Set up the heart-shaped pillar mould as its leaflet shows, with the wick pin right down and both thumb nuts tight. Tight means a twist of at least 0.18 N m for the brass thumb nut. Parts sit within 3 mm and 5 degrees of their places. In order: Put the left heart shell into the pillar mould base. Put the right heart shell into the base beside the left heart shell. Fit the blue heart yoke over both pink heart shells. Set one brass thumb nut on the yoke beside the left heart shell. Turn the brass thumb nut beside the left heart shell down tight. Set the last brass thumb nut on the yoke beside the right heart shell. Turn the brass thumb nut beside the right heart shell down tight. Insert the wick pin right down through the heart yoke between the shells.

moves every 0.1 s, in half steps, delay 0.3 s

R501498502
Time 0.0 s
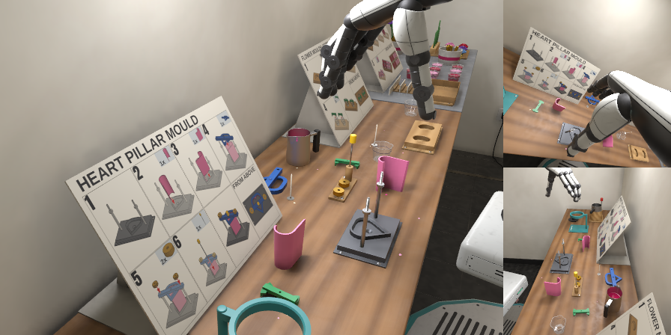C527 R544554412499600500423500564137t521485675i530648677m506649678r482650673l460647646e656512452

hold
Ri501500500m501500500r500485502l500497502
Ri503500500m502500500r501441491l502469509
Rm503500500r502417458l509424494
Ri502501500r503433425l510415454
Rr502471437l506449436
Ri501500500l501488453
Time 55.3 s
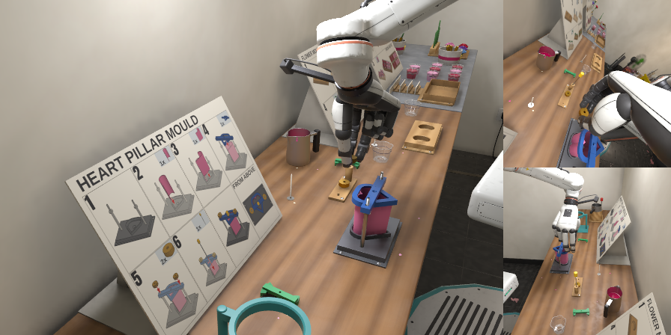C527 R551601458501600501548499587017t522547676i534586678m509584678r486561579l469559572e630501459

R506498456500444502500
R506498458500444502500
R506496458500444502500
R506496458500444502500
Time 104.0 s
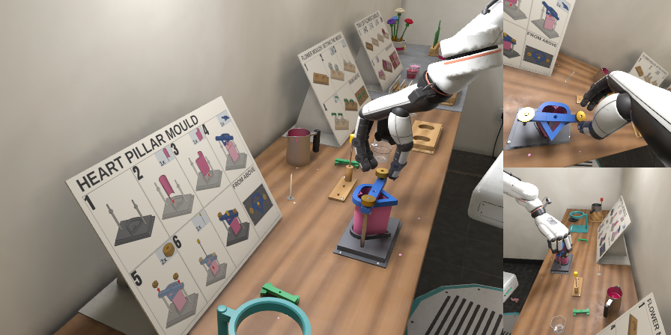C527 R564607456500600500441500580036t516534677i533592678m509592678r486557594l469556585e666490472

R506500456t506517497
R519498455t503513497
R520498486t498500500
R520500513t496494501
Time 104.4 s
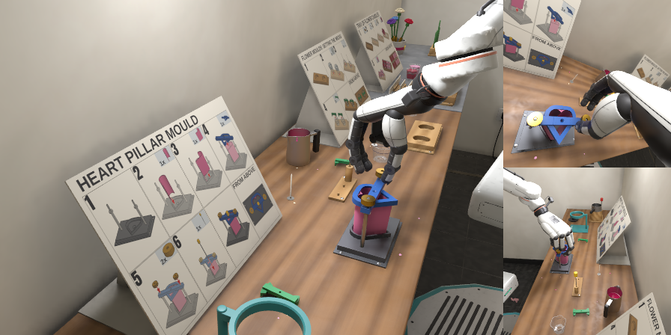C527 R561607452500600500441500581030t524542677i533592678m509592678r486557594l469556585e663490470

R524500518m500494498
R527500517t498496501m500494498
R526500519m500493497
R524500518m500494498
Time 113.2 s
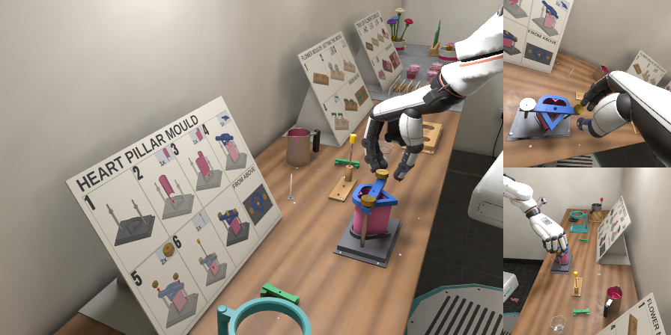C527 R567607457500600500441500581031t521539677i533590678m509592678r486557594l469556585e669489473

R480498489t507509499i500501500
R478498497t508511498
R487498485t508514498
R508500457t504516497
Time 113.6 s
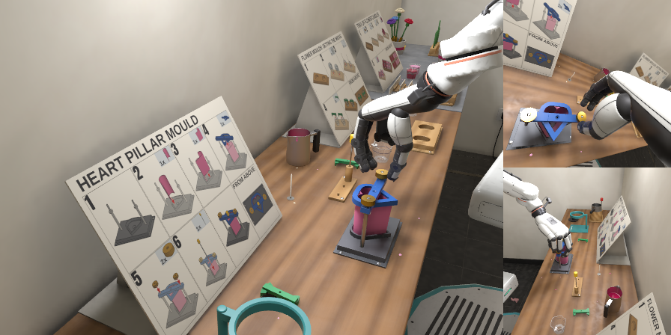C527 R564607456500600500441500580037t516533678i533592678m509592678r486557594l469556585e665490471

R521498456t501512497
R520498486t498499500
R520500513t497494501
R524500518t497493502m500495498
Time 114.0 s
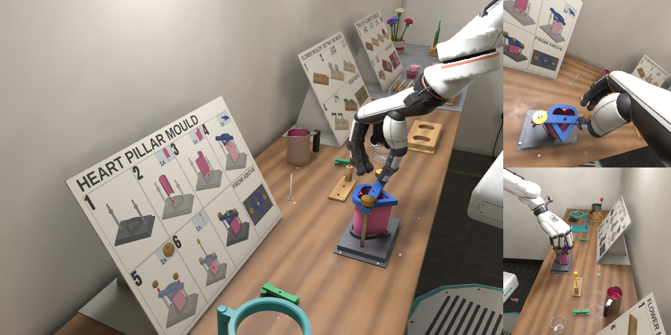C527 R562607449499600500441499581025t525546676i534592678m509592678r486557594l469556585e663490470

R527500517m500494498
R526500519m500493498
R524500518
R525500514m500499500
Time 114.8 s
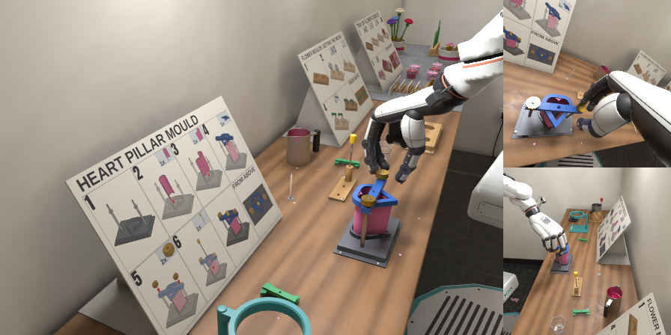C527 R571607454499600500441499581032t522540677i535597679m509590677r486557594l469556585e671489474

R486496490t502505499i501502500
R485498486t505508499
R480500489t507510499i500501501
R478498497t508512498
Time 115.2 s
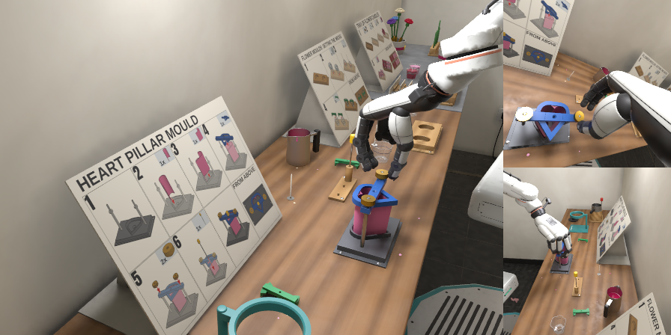C527 R565607457500600500441500580035t517535677i533590677m509592677r486557594l469556585e667490472

R489498485t508514497
R508500457t504516497
R519498455t501512498
R520498486t498500501
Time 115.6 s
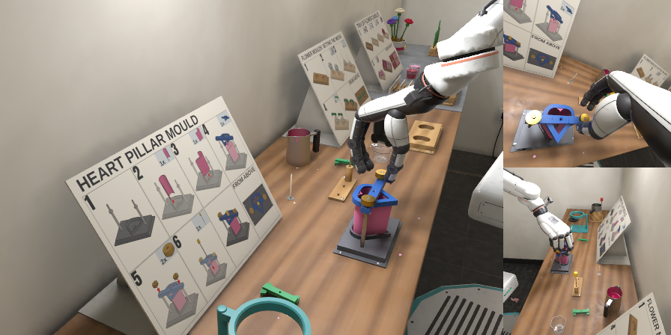C527 R561607455500600500441500580038t523533678i534592678m509592677r486557594l469556585e664490471

R520500513t497495501m500497500
R524500518t497494501m499495499
R527500517t498496501m499494499
R526500519t499498500m499493498
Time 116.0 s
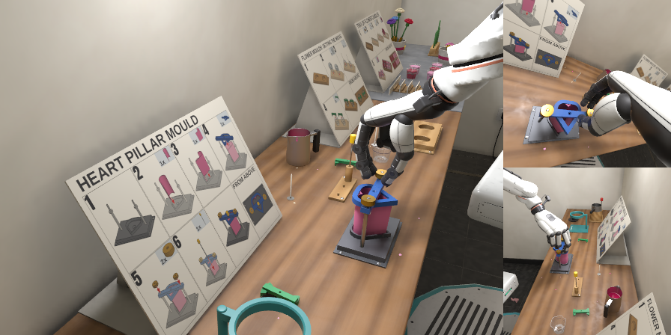C527 R564607450499600501441499580028t523545676i534592678m510596679r486557594l469556585e665490471

R524500518
R527500515i499496499m500499500
R508500518m500502500
R472500532i499493498
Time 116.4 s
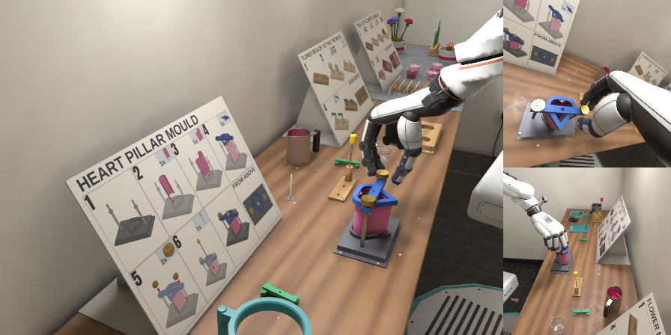C527 R569607452499600500440499580031t522541677i535596679m509590678r486557594l469556585e670489474

R458500529i499495498m500502500
R476498506i500499500
R486498490i500502501
R485498486t505507500
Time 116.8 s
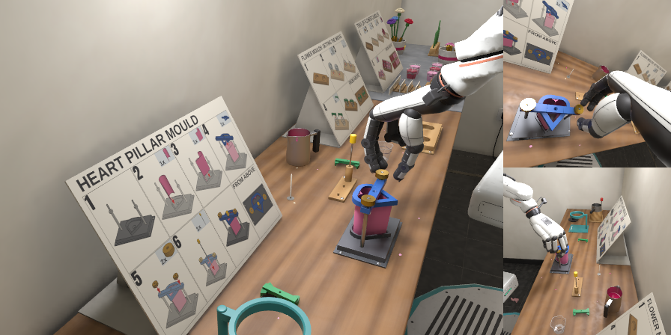C527 R567607458500600500441500581031t521539677i533591678m509592677r486557594l469556585e669489473

R480498489t507508499
R476500496t508511499
R487500485t508514498
R508498457t505517498
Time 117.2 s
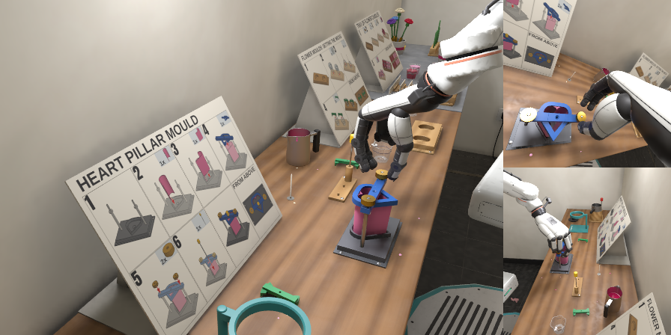C527 R564607456500600500441500580038t516533677i533592678m509592678r486557594l469556585e665490472

R521498456t502513498
R520498484t499501500
R520500513t497494501
R524500518t497493501m500495499
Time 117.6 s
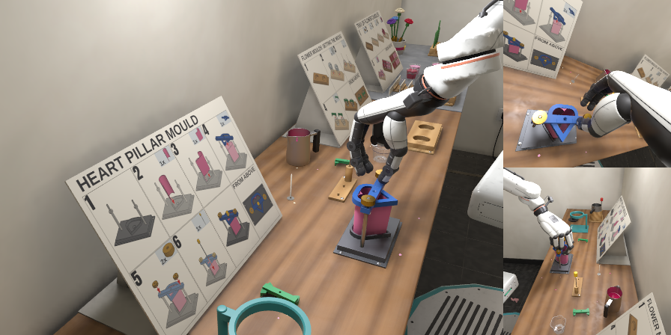C527 R562607449499600500441499581025t525546676i533592678m509593678r486557594l469556585e663490470

R522500511t498495500m500494499
R513500505m500493499
hold
Ri500498499m500493498
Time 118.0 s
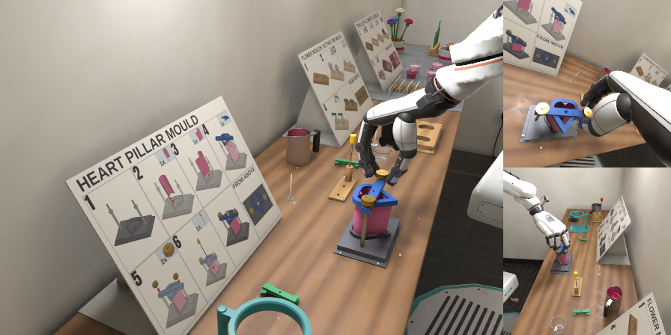C527 R566607451499600500441499580031t522542677i533592678m509596679r486557594l469556585e667490472

R504500501
Ri500497499m500493497
R505500503
R514500510
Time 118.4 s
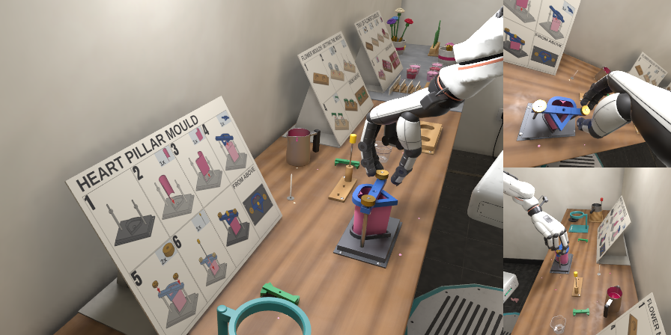C527 R567607451499600500441499580032t522541676i534594678m509594679r486557594l469556585e667490472

R523498516m499494498
R527498515i499496499
R517500514i498493499m500502501
R483500527m500504501
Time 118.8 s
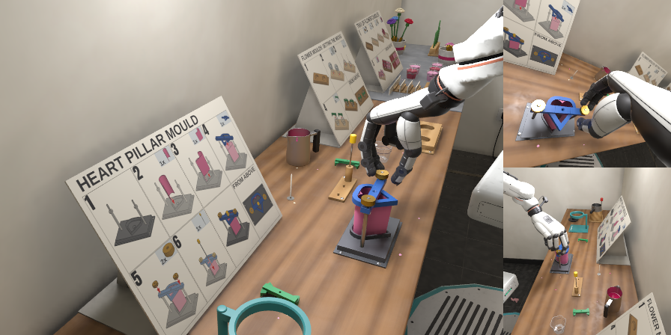C527 R568607452499600500441499580030t522541676i535595678m509589677r486557594l469556585e669489473

R459500533i498492498m500504501
R467500517i500499500
R485498494i501502501
R485498486t504507500i501503501
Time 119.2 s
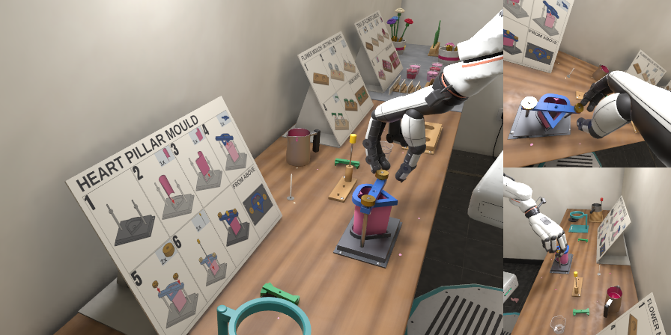C527 R567607457499600500441500580029t522540676i533590678m509590677r486557594l469556585e669489473

R480498487t506509499i500502500
R479498495t507511499
R484498490t508514498
R502500466t506516497
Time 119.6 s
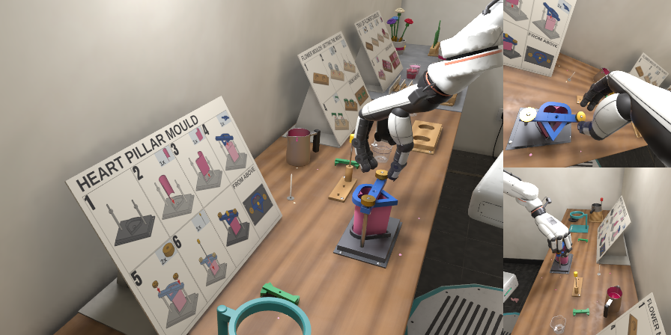C527 R564607456500600500441500580037t516533677i534591678m509591677r486557594l469556585e666490472

R518498453t503515497
R520498476t499502499
R519500507t497495501
R522500518t497494502m500495499
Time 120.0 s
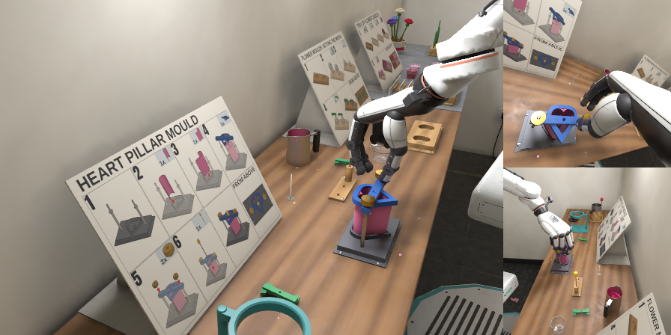C527 R562607450500600500441499581025t524546676i533592678m509592677r486557594l469556585e663490470

R527500517t498495501m500494499
R526500519
R524498518m500494498
R527500515m500497499
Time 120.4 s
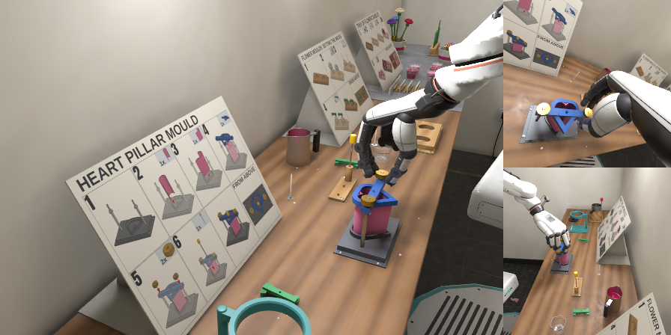C527 R566607451499600500441499580031t522542677i533592678m509596679r486557594l469556585e667490472

R517500516i499495499m500501500
R483500529i499492499
R457498533i499493499m500502501
R468500515i500499500
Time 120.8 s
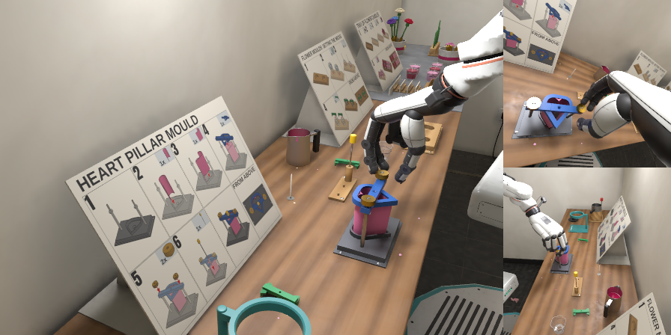C527 R571607454499600500441499581031t521541676i534596679m509590677r486557594l469556585e671489474

R485500494i500502500m500501500
R487498487t504508499
R482500488t507509500
R477498492t509510499
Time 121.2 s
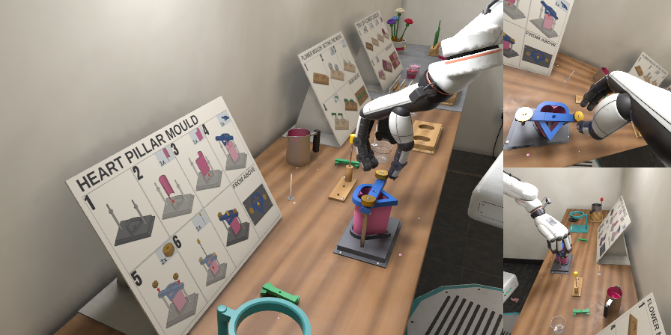C527 R565607458500600500441500580035t517535677i533590678m509592678r486557594l469556585e668490473

R480498489t511513499
R499498463t512516498
R514498450t510517497
R520498476t501504499
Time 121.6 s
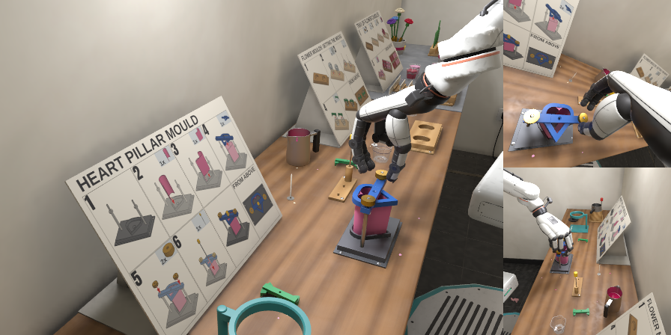C527 R562607454500600500440500580039t518532678i533592678m509592678r486557594l469556585e664490471

R518500509t496496501
R522500518t495494501m500495499
R527498517m500494499
R526500519t498497500
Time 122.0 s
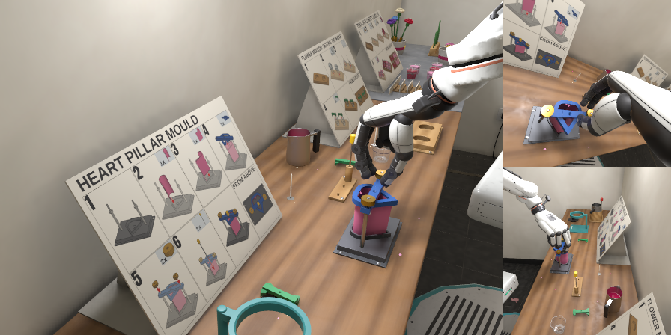C527 R564607449499600501441499580026t526547676i533592678m509596679r486557594l469556585e664490470

R524500518t499499500m499494498
R527500515
R517498514i499495499m500501500
R483500529i499492499
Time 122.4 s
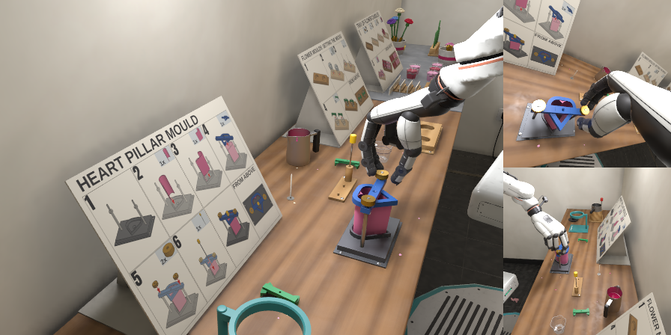C527 R568607452499600500441499580031t521541676i534596679m509591678r486557594l469556585e669489473

R457500533i499493499m500502501
R468500515i500499499
R485498494i500501500m500501500
R487498487t505507500i500502501
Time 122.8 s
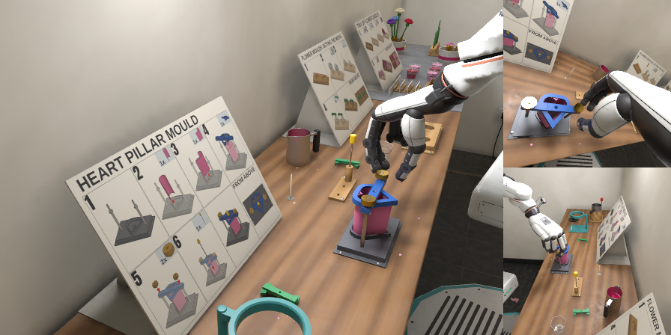C527 R567607457499600500441500580029t521541676i533591678m509591678r486557594l469556585e669489473

R487500485t507508500
R502500482t510509499i500501500
R515500481t512511498
R514500491t507509498
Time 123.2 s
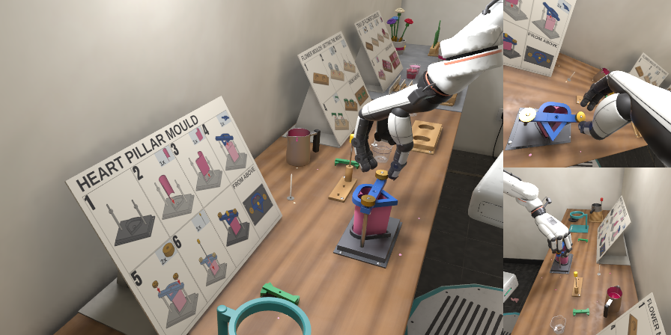C527 R564607456500600500441500580036t514535677i533592678m509592678r486557594l469556585e666490472

hold
Rt498499500
Rt497497501
Rt496496501i500496500m500496500
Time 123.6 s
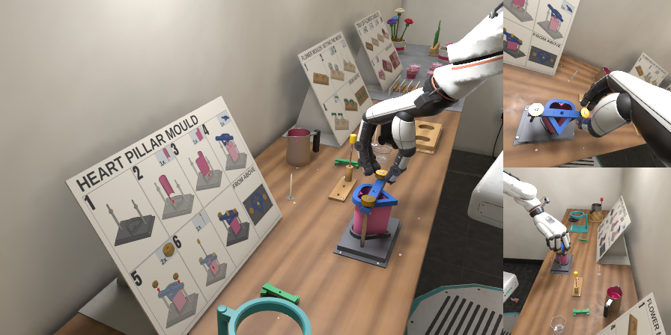C527 R566607453499600500441499581027t526545676i533592678m509592678r486557594l469556585e667490472

R504498499i500495500m500495500
Ri500495500m500495500
Ri500495500m500495500
R502500500i500499500m500495500
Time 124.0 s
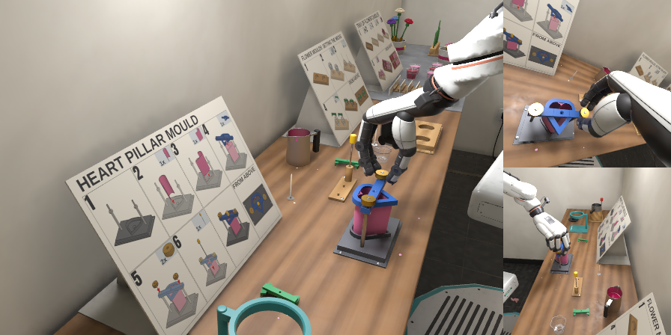C527 R566607453499600500441500581027t522541677i533589678m509589678r486557594l469556585e667490472

Rt500506499i500497499m500498499l501500499
R502500500500504500500t501516496i499493498m500494497r500501497l501500497
R502500499500518500500t502526492i498487496m499489494r500500496l501500496
R502498499500536500500t503528490i497485495m499486494r500500496l501501496
R500498500500556500500m499487494r500500496l501501496
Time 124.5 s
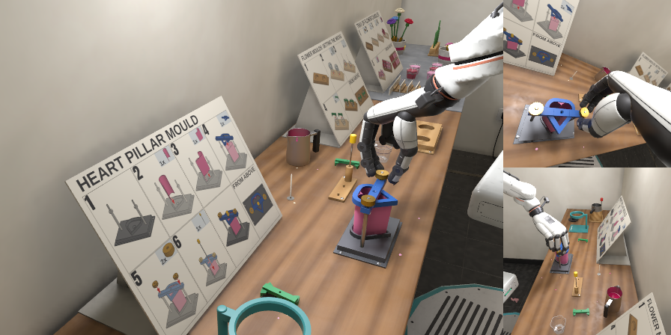C527 R566607453499600500441499581021t522544676i534587678m509586678r486557594l470556584e666490472

R500498500500572500500t505527490i497483494m500485494r500500496l501501496
R502498500500578498500i497484494r500501496
R502498500499580498500r500501496l500501497
R502498500499578498500
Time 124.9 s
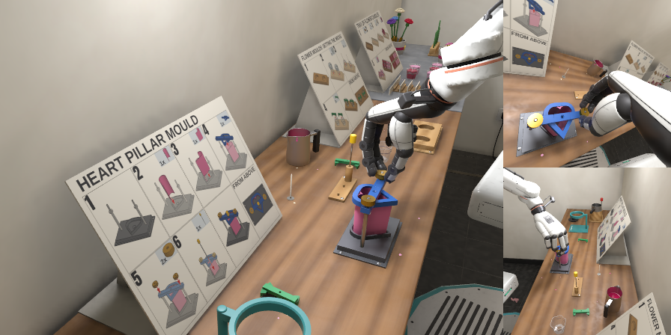C527 R566607452499600500470499595015t519548675i534585678m508585677r486557588l470557579e656491466

R502500500500578498500t509527491r499501496l500501497
R500500500500578500500
R500498500498578500500t513527491r499501497l500501498
R501498502498578500500
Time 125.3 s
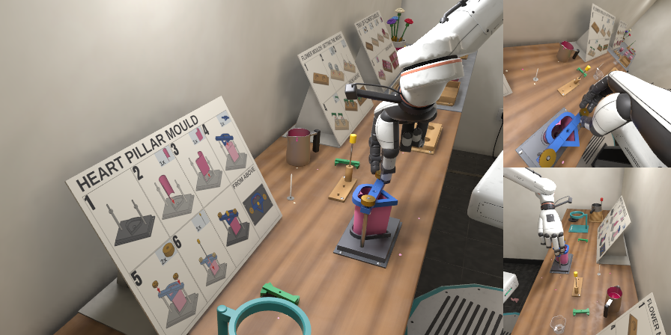C527 R566607453499600501530500595014t516549675i535584678m509584678r487558584l470558575e641496460

R500500502498578500500t515526490i496484494m498486493r500502499l500501499
R497498505498576500500t516526490i496483494m499491495r500502499
R496498507498578500500
R495498511500580502500t518525491i496480493m500501501r499502499
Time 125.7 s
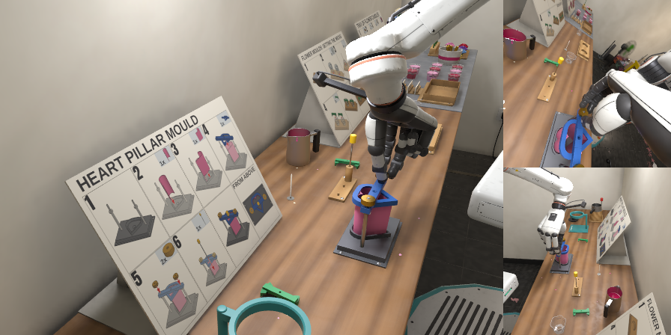C527 R566607452500600501579500562011t514551675i535585678m509580676r486558580l469559573e630501460

R497498512500578502500
R497498514500576502500t510523492i496484494m500497499
R499498514500568502500
R501498515498540501500
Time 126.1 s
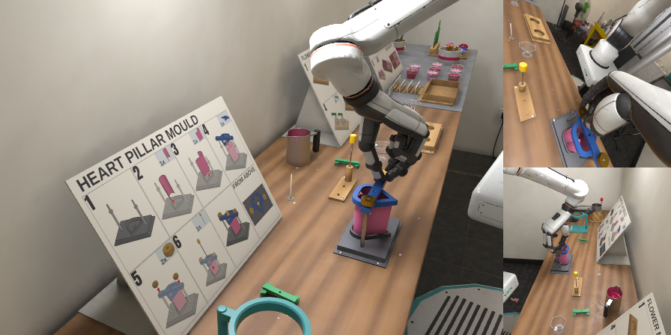C527 R566607451501600501600499507005t514554674i535585678m508574673r486561580l469560572e625504465

Rt515521493i497481494m500493498
hold
hold
R501478513501498502500t514518494
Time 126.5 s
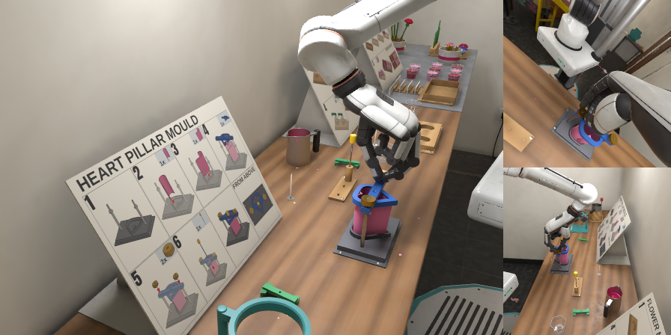C527 R565607452502600500594498467000t509559672i534585678m508575674r485561579l469560572e625503469

R499458520501494502500t512506499i497491496m499500499r500499502l501498503
R492454551501480502500t508487504i500508500m500511501r501495507l502496506
R488464584500464500500t505476505m500513501r500498509l501497510
R486478608500450500500t503477505i501517503m500514502r500499506
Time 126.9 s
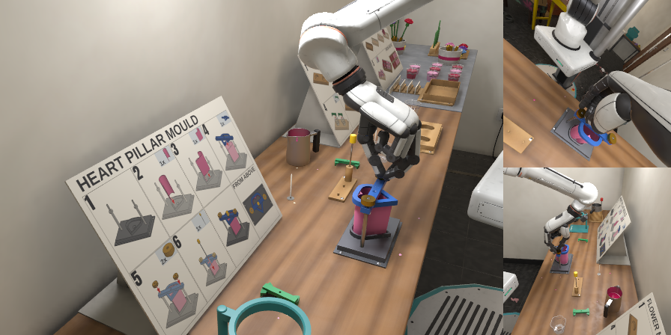C527 R566604453501600500595499467000t514563671i533573675m509577676r485561580l469560572e627502470

R483490619502444500500m500508501r500500503l500500505
R485496622504444501500r500500503
R485500620504446501500t500499500r500500503l501500502
R490500594504456501500r500500503
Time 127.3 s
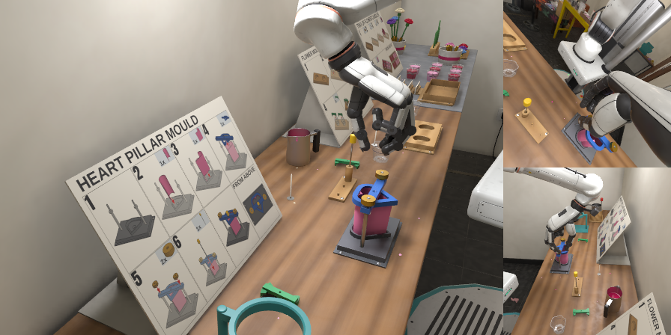C527 R563597471500600498600500495030t521541677i534591678m509592678r486558589l469556582e627501473

R493498570506468499500r500500502
R495498546506478499500r500499502
R497498528504486501500
R501498515504492501500
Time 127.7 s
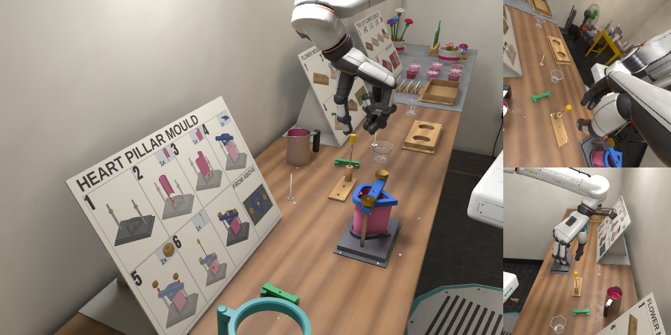C527 R560597493500600498596501530034t521539677i534594678m509594678r486558592l470556585e628501477

R502498507
hold
hold
R505514505
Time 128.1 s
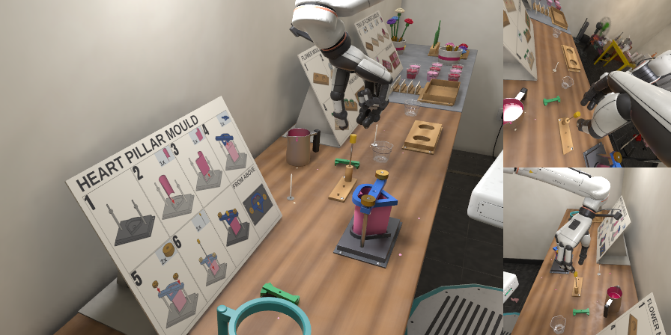C527 R560597499500600500593500537034t521539677i534594678m509594678r486557594l470556585e629501477

R508532510
R506538508
R505532503
R504524501
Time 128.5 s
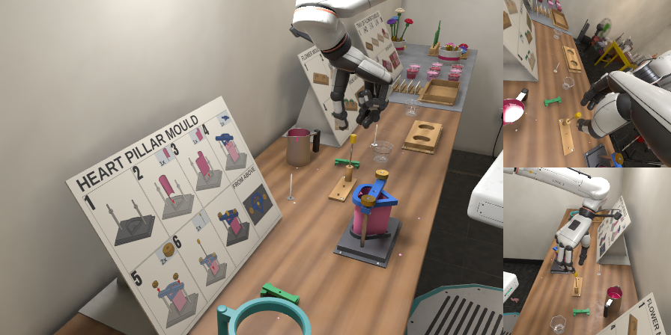C527 R560599499500600501593500538034t521539677i534594678m509594678r486557594l470556585e628501477

R502516500
R502508500
hold
hold
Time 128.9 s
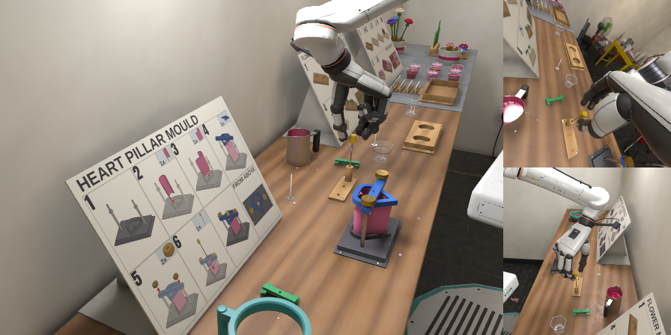C527 R560606500500600501593500538034t521539677i534594678m509594678r486557594l470556585e626502477

hold
hold
hold
R504496499
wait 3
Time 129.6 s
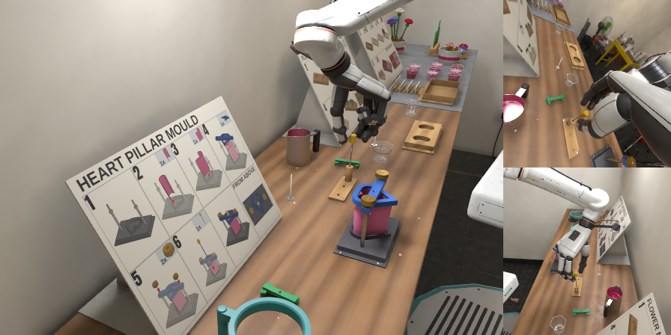C527 R560607500500600501593500538034t521539677i534594678m509594678r486557594l470556585e626502477

Rt500505500i500495500m500495500
hold
Rt500505500i500495500m500495500
Rt500505500i500495500m500495500
Rt500504500i500495500m500495500
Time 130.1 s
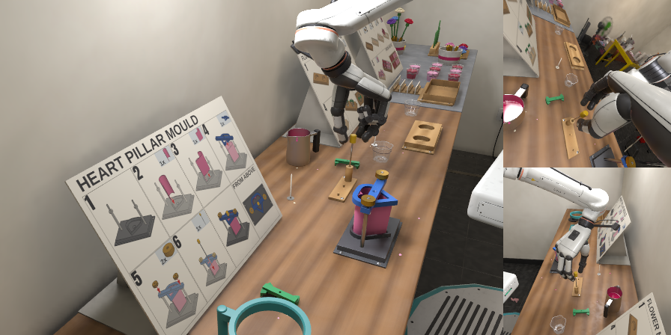C527 R560607500500600501593500538029t521541677i534591678m509591678r486557594l470556585e626502477

Rt500505500i500494500m500495500
Rt500505500i500494500m500495500
Rt500505500i500494500m500495500
Rt499500500i500494500m500495500
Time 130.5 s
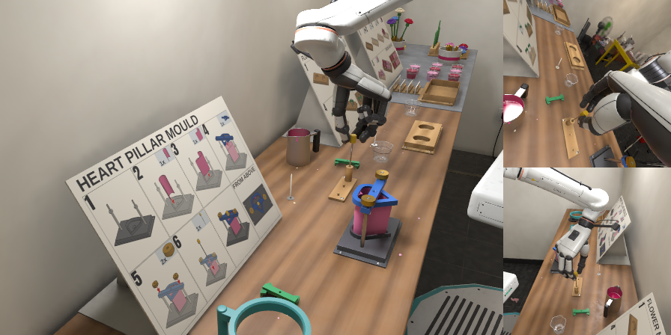C527 R560607500500600501593500538016t522547677i534585678m509585678r486557594l470556585e626502477

Ri500494500m500499500
R502500500t500505499i499499499m500499499
Rt501511497i499498498m500497498r500501497l500500497
Rt501514496i499497498m500495498r500500496l501500496
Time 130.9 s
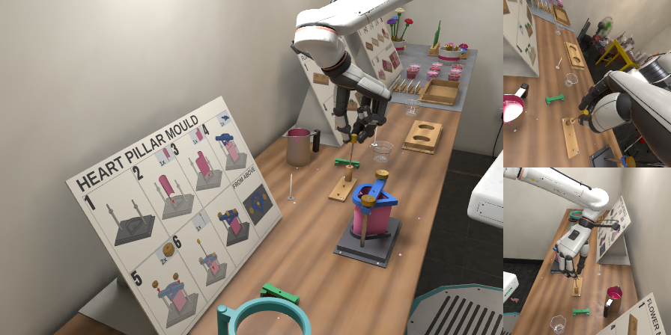C527 R560607500500600501593500538008t521549677i534577679m509580678r486557594l470556585e626502477

Rt501509497i499497499m500496498r500500496
R504486501r500500496l501501496
R504466501m499495498r500500496
R502446499t501509498i499497499r500501496l500501497
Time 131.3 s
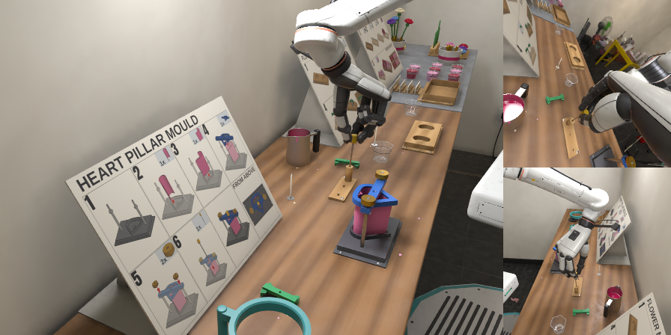C527 R560607500500600501593500538005t522552677i534576678m509580678r486557591l470556582e626502477

R501440494500498500500r500501496l500501497
R499444469500488500500t500510497i499496498r500501496l500501497
R500456430500476500500t500511496i499495498m500494497r500501496l500501497
R502464400500468500500t500512496r499501497l500501497
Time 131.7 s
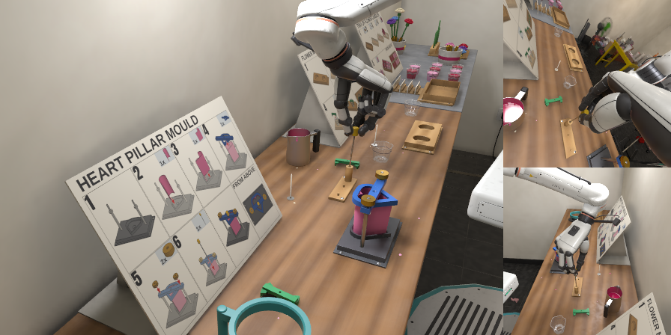C527 R560597499499600501592500538005t522552677i533577678m508580678r486557585l470557577e630500477

R502468389500464498500r499501498
R501470385500462498500r499502498l500501498
R500472383500460500500m500493497
R501472385498462500500
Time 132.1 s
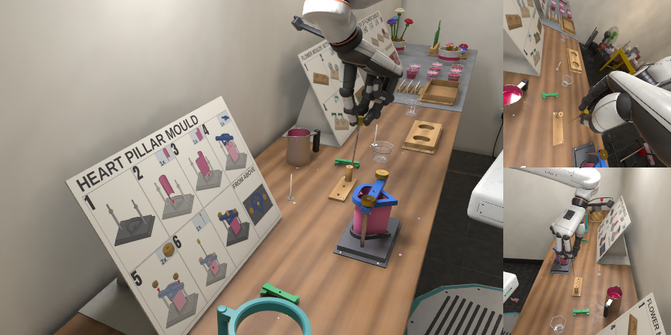C527 R560590483499600501584500555005t522553676i533576677m509580678r486558581l469559574e634498470

R502472391498464500500t500511497r500502499
R501474402498466500500
R500478416498472500500
R500484442498480500500
